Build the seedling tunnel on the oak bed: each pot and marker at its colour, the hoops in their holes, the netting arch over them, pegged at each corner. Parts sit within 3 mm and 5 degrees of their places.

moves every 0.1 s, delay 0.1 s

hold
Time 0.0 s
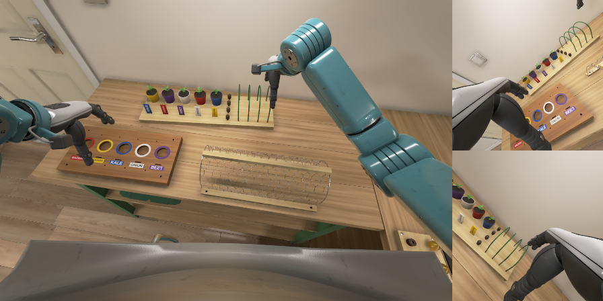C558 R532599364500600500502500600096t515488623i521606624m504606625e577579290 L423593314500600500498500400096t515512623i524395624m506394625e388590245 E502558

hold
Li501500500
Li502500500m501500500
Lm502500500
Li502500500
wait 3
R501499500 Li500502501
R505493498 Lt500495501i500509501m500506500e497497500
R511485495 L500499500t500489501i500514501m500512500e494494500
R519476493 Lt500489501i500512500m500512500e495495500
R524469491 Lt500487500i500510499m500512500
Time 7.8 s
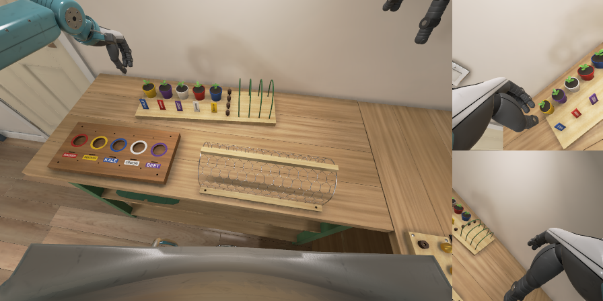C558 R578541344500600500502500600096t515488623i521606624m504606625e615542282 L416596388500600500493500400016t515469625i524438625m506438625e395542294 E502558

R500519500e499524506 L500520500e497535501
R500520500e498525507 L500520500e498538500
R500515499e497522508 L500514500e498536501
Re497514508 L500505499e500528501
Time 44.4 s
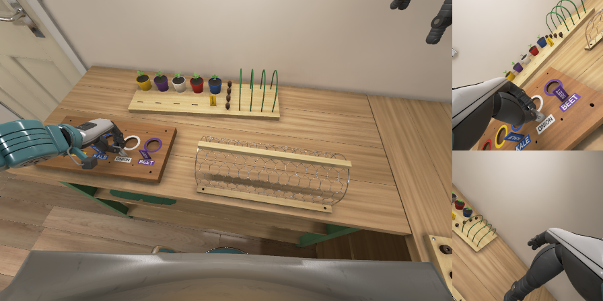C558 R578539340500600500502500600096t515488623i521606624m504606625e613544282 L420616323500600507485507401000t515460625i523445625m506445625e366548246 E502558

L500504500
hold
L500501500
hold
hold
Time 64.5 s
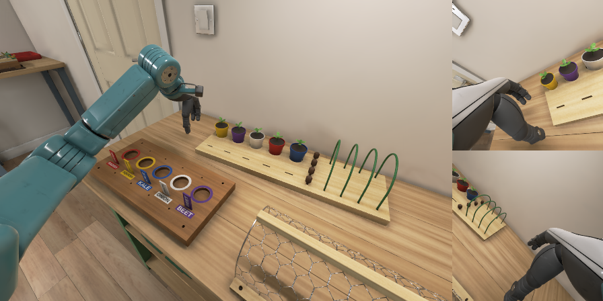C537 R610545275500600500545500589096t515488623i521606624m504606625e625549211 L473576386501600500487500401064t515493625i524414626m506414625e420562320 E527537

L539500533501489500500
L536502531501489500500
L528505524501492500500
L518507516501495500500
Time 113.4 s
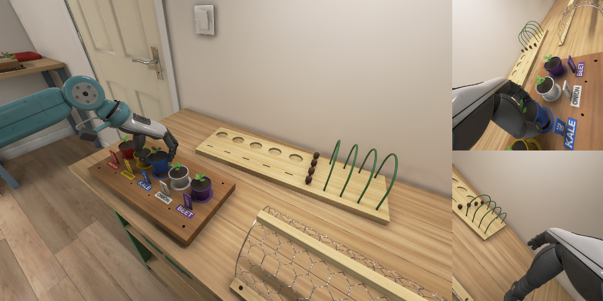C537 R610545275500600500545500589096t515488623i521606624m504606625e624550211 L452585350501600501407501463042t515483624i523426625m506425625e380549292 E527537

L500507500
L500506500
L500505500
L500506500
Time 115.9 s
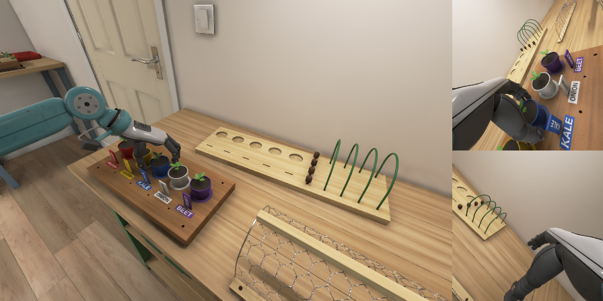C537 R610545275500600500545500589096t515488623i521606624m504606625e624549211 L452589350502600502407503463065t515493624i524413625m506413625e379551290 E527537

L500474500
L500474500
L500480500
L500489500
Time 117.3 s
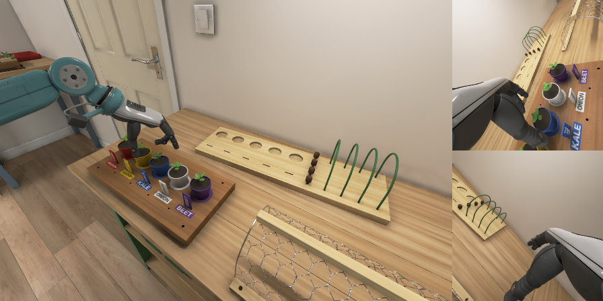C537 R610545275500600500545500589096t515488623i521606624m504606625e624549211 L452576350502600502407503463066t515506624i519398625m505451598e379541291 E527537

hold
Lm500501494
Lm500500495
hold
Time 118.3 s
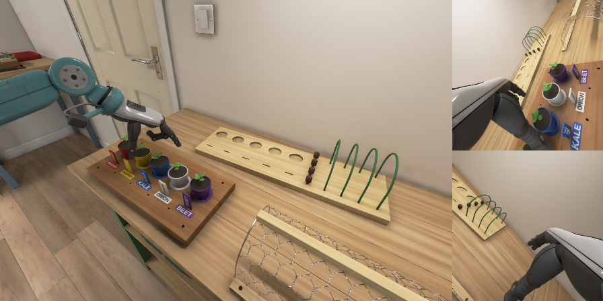C537 R610545275500600500545500589096t515488623i521606624m504606625e624549211 L452576350502600502407503463072t515512623i515394623m506457574e379541291 E527537

Re500499500 L506501499500502500500t500496501i500511502e510544511
L514500499501503500500t500490502i500517501e519561519
L528498499502506499500t500489501i500517496e527552526
L540496498503508499500t500488500i500513490e530530527
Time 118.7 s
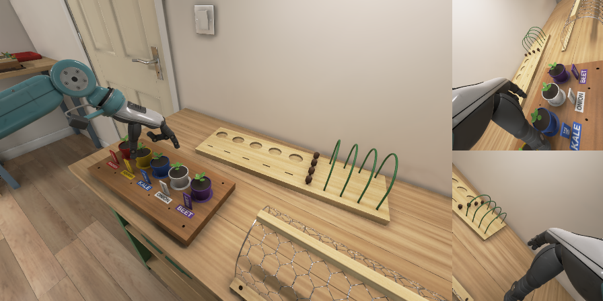C537 R610545275500600500545500589096t515488623i521606624m504606625e625549211 L454577350503600503407504464064t515509624i515404625m506457574e382553294 E527537

L546495497504510499500t500490496i501512484e534522528
L551495497505511499500t500489490i501511487e540520529
L552495497505511499500t500487483i501510492
L552495497504512498500t500490486i501510498
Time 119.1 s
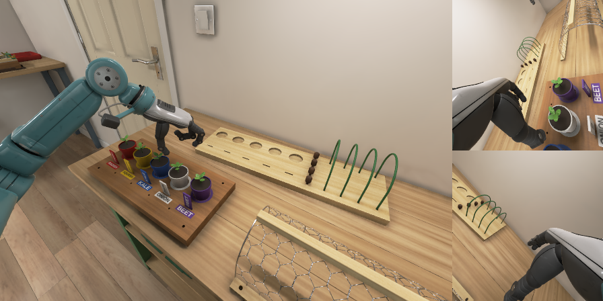C537 R610545275500600500545500589096t515488623i521606624m504606625e625549211 L473575349505600507403506478039t515494621i516422610m506457574e397564306 E527537

L552495497504512498500t501489491i501511500
L552496497505511498500t501490496i501510500
L552496497505511498500t502490499i501505500
L552495497504511498500t501490499i500503500
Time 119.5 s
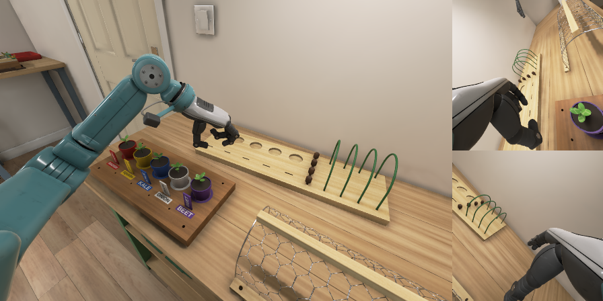C537 R610545275500600500545500589096t515488623i521606624m504606625e625549210 L495573348508599513400509495020t516480607i517434608m506457574e416568316 E527537

L552495497504512498500i500502500
L552496497505512497500t500497500i500501500
L552496497505511497500t500501499i501506498m500500499
L551496497504511498500t500502500i500501500m500500501
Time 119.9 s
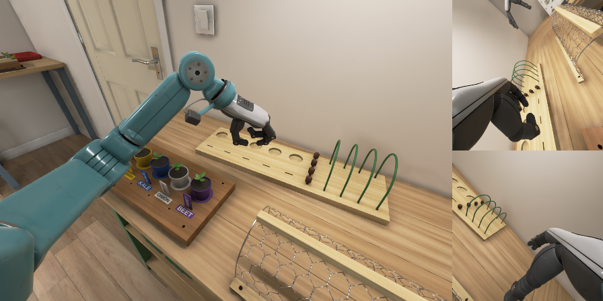C537 R610545275500600500545500589096t515488623i521606624m504606625e625549211 L518571347513598517402511513009t517470607i518437608m506457574e435567322 E527537

L551495497504511498500t500498500i500501500
L552495497505511498500t501493498i501505498m500500499
L552496496505512498500t500499500i500499500m500499500
L552496496505512498500t500499500e543481495
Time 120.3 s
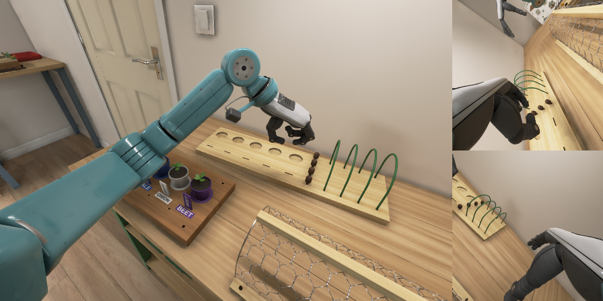C537 R610545275500600500545500589096t515488623i521606624m504606625e625549211 L540569346519596520405512530006t517469606i518439608m506457574e455563323 E527537

L550496497505511498500m500500501e541478493
L547495498504510498500
L540496498503508498500
L529497498503506498500
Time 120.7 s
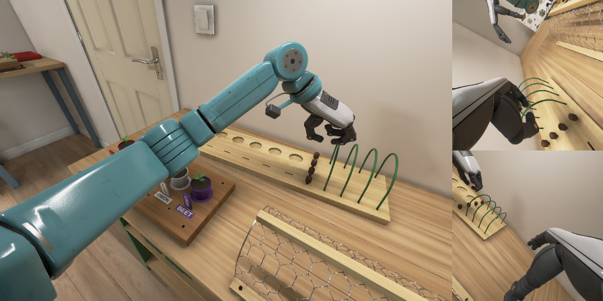C537 R610545275500600500545500589096t515488623i521606624m504606625e625549211 L562567345524594523412511547006t517468606i518438608m506456574e473553319 E527537

L517499500502504499500
L507499501
hold
hold
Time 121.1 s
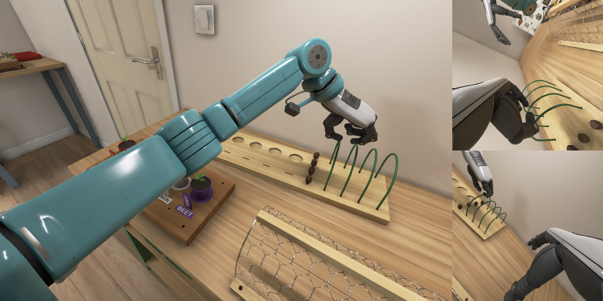C537 R610545275500600500545500589096t515488623i521606624m504606625e624549211 L570566345527594523416511553006t517468606i518438608m506457574e482548315 E527537

hold
hold
L498508501
L497516502500500499500
L497519502
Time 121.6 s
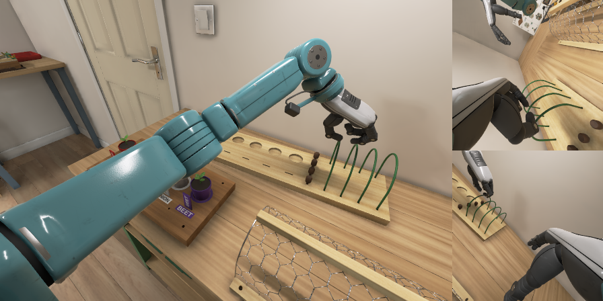C537 R610545275500600500545500589096t515488623i521606624m504606625e624549211 L570567345527593524416511552006t517468606i518438608m506457574e482549316 E527537

L499516501
L500510499
L500503499
hold
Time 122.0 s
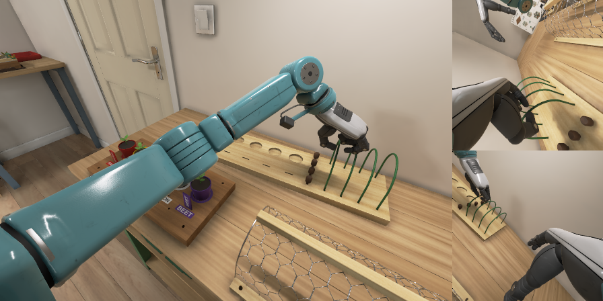C537 R610545275500600500545500589096t515488623i521606624m504606625e624549211 L570574345528593524416512552006t517468606i518438608m506457574e480554316 E527537

hold
Lt500497500i500503500
Lt500495500i500505500
hold
Li500505500
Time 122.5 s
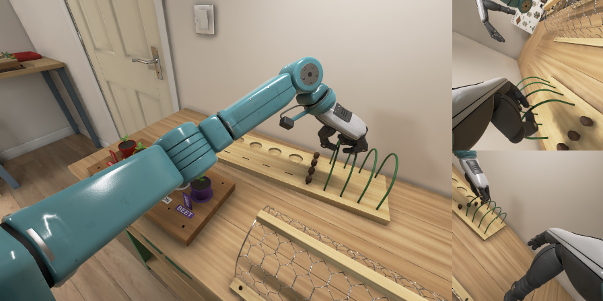C537 R610545275500600500545500589096t515488623i521606624m504606625e625549211 L569574345528593523416512552002t517465606i518441608m506457574e480554316 E527537

Li500505500
Lt500499500i500505500
Lt501499500i501505500
Lt500497500
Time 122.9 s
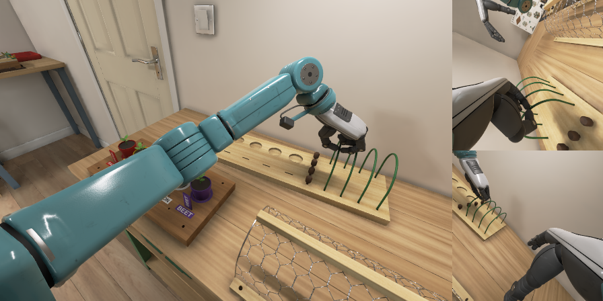C537 R610545275500600500545500589096t515488623i521606624m504606625e625549211 L569574345528593523416512552000t517463606i519446608m506457574e480554316 E527537

Lt500500499i500502499
Lt500498498i500503497m500500498
Lt501497497i501504496m500500497
Lm500500497
L500499500t501495498i501504498m500500497
L500491500m500500497
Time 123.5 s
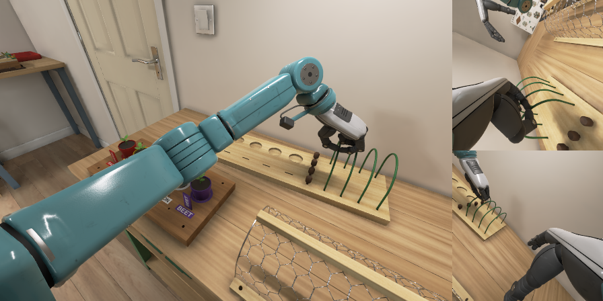C537 R610545275500600500545500589096t515488623i521606624m504606625e625549211 L570574345528593523416512552000t518463605i520448607m506457571e480554316 E527537

L500482500m500500497
L498474500m500500497
L495469500m500500497
L490469501t500497499m500500497
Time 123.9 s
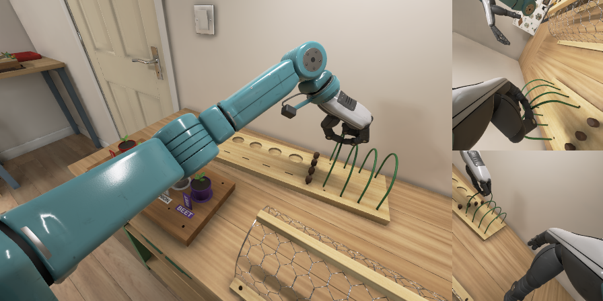C537 R610545275500600500545500589096t515488623i521606624m504606625e624549211 L569566345528593524416512553000t518462606i520448607m506457568e481550316 E527537

L484471502m500500497
L476475503500501501500m500500497
L468479503t500498499i500503499m500499498
L462485504t500499499i500502499m500499500
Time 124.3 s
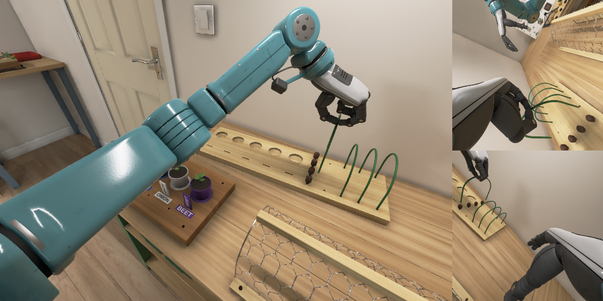C537 R610545275500600500545500589096t515488623i521606624m504606625e624549211 L559553346527593523416511553000t518462606i519448608m506456564e474545319 E527537

L458490504m500499502e465507513
L453494505500501500500t500498499
L448497505t500497499i500503499
L445498505i500503498m500500499
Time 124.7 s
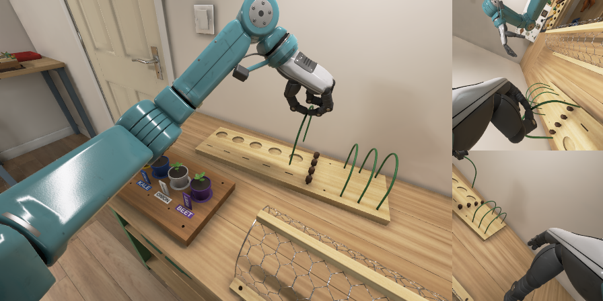C537 R610545275500600500545500589096t515488623i521606624m504606625e624549211 L542550348528593524416511554000t518463606i519448608m506455565e463547323 E527537

L445499505t501496498i501504498
L445499505500501501500i501504497m500500498
L444499506
L444499506t501495498i501505497
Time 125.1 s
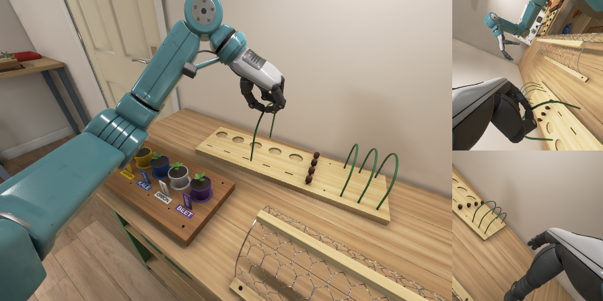C537 R610545275500600500545500589096t515488623i521606624m504606625e624549211 L518549349528593524417511554000t518462606i519448608m506455564e445552325 E527537

L444499506499501500500t500495498
L444498505
L445499505e462499492
L445499505500501501500e458494489
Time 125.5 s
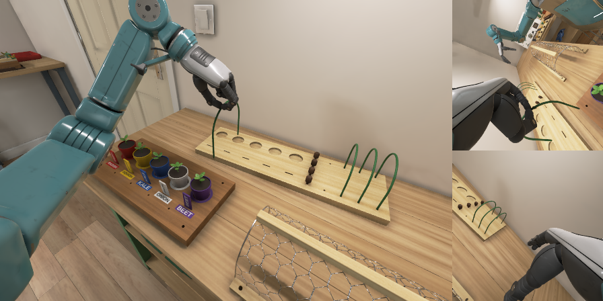C537 R610545275500600500545500589096t515488623i521606624m504606625e624549211 L494548352528593523417511555000t518462606i519448608m506455563e428555324 E527537

L444498506e458491487
L444499506e459489485
L445499505e463488484
L445498505500501501500e468490483
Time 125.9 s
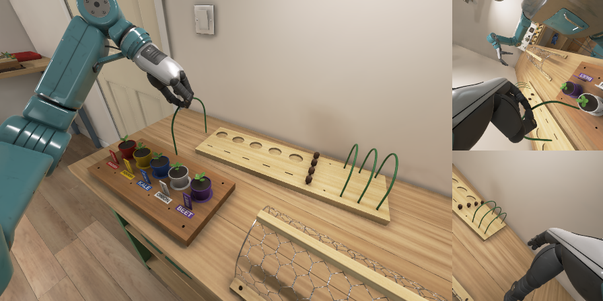C537 R610545275500600500545500589096t515488623i521606624m504606625e625549210 L470548354528593523418511556000t518462606i519448608m506455563e411552318 E527537

L445498505e472488484
L447499506500501500500e476489485
L450501505e481491487
L455504504e483491487
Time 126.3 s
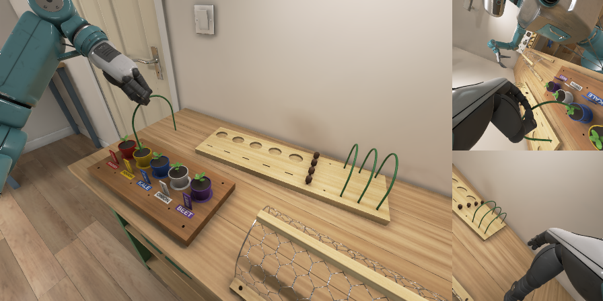C537 R610545275500600500545500589096t515488623i521606624m504606625e625549211 L447547356528593523418511557000t518462606i519448608m506455563e398547311 E527537

L460508504e485492488
L466514503
L471519503500501501500
L478524502
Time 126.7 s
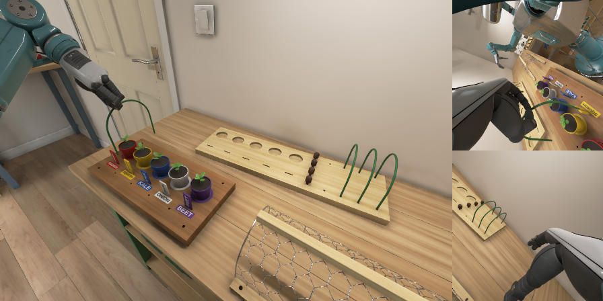C537 R610545275500600500545500589096t515488623i521606624m504606625e625549210 L431552357528593523418511557000t518462606i519448608m506455563e391545305 E527537

L484527501
L491526501
L496520501
L499511500
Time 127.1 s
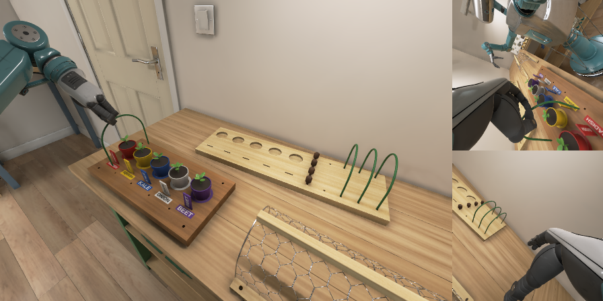C537 R610545275500600500545500589096t515488623i521606624m504606625e625549211 L425563358528593522419511558000t518462606i519448608m506455563e387546301 E527537

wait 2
L501500500
hold
L500500500
hold
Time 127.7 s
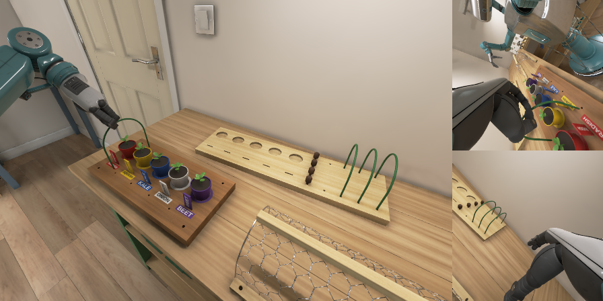C537 R610545275500600500545500589096t515488623i521606624m504606625e625549211 L425565358528593523419510557000t518462606i519448608m506455563e386546300 E527537

hold
L498504500499499499500
L496508500497498498500
L498508500
L501505500
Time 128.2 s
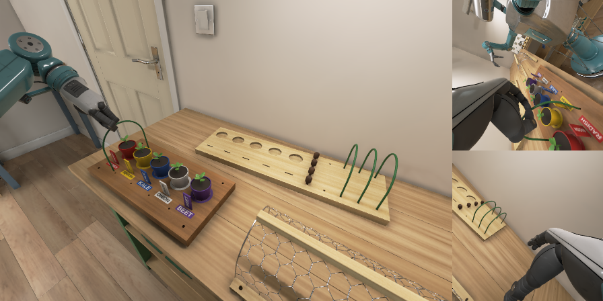C537 R610545275500600500545500589096t515488623i521606624m504606625e625549211 L424567358529593521418513556000t518462606i519448608m506455563e386547299 E527537

L502503500
L501503500
L500503500
L500502500
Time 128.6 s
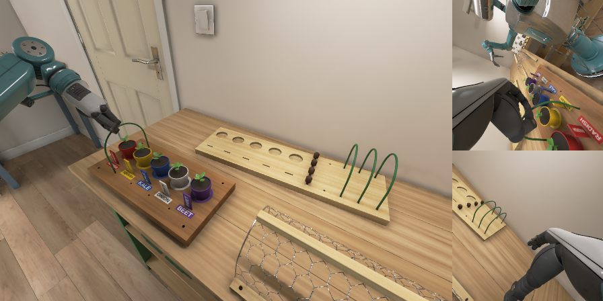C537 R610545275500600500545500589096t515488623i521606624m504606625e625549211 L424568358529593521418513556000t518462606i519448608m506455563e386547299 E527537

L500501500
hold
hold
L500502500
L500505500
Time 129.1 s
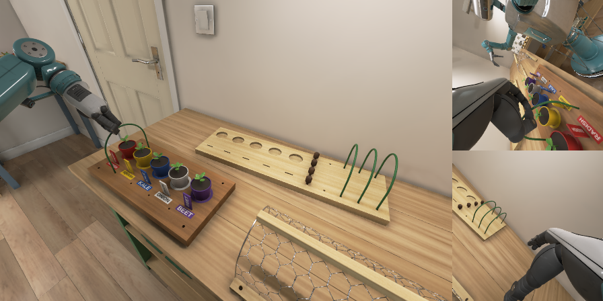C537 R610545275500600500545500589096t515488623i521606624m504606625e625549211 L424569358529593521418513556000t518462606i519448608m506455563e385547299 E527537

L500507500
L500507500500500499500
L500505500
L500504500
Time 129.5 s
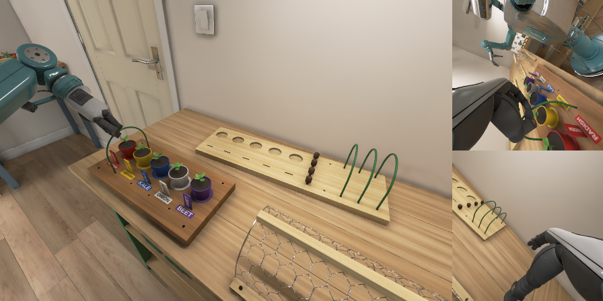C537 R610545275500600500545500589096t515488623i521606624m504606625e625549211 L424572358530593521418514556000t518462606i519448608m506455563e385547298 E527537

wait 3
Lt500498499i500502499
Lt501500500i500501500
Lt500501500i500499500
Lt500502500i500498500
Lt500503500i500497500
Lt500503500i500497500
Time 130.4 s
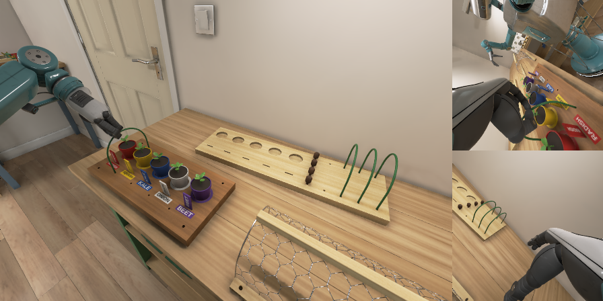C537 R610545275500600500545500589096t515488623i521606624m504606625e625549211 L424572358530593521418514556000t518464606i519447608m506455563e385547298 E527537

Lt500506501i499491500m500501504
Lt500504501m500501507
Lt500502500m500502507
Lm500500506
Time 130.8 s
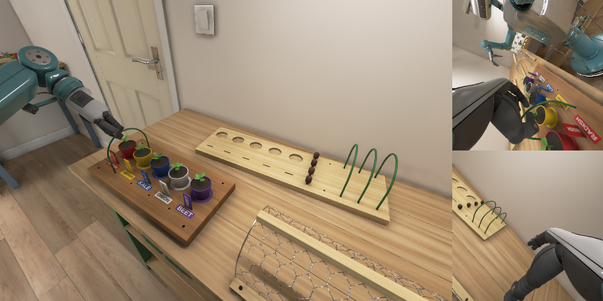C537 R610545275500600500545500589096t515488623i521606624m504606625e625549211 L424572358530593521418514556006t518469607i518439608m506457568e385547298 E527537

L500495500m500500504
L500487500m500499503
L504482500
L510483499
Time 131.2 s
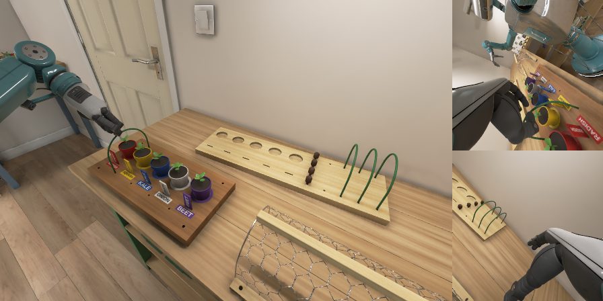C537 R610545275500600500545500589096t515488623i521606624m504606625e625549211 L425568358530593521418514556006t518468606i518437608m506457573e386547299 E527537

L522488497m500500501
L536493495
L547496494500499500500e505502506
L552498494e508504508
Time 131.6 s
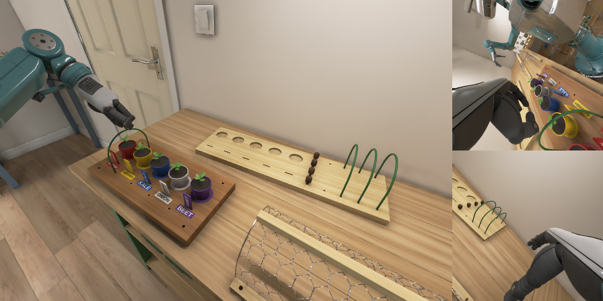C537 R610545275500600500545500589096t515488623i521606624m504606625e625549211 L436564356529593521418514556006t518468606i518437608m506457574e387548301 E527537

L554499493e512508511
L554501493e516508515
L554501494500500500500
L554501494
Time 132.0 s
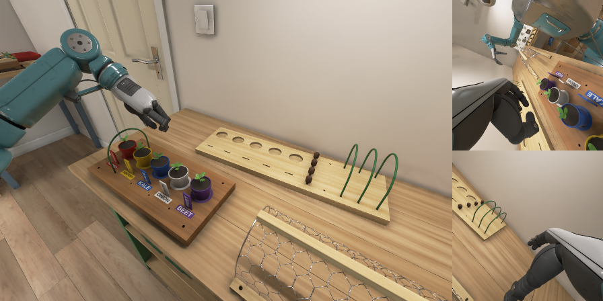C537 R610545275500600500545500589096t515488623i521606624m504606625e625549211 L459564354529593521418513555006t518468606i518437608m506457574e392550305 E527537

L553501493
L553501493500499500500
L553501494
L554501493
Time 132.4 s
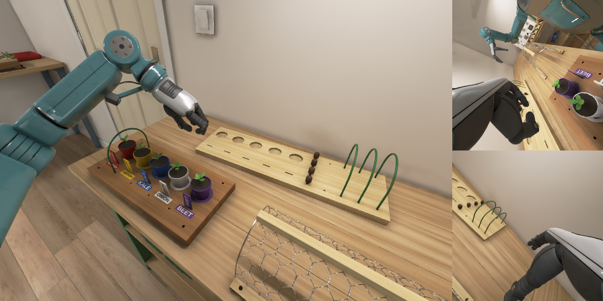C537 R610545275500600500545500589096t515488623i521606624m504606625e625549211 L482564351528594521417513554006t518468606i518437608m506457574e403554314 E527537

L554501493501500499500e533502515
L553501493
L553501494501499500500
L553501494
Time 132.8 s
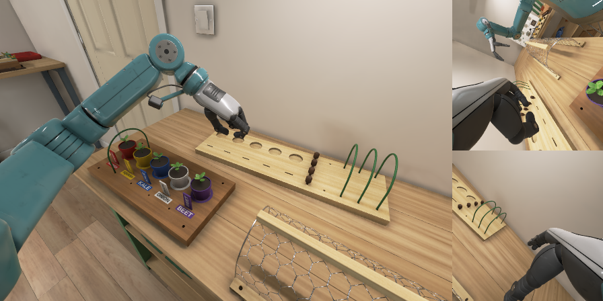C537 R610545275500600500545500589096t515488623i521606624m504606625e625549211 L508565348528593522417512554006t518468606i518437608m506457574e423555322 E527537

L554501493
L553501493
L553501494
L553501494e543493502
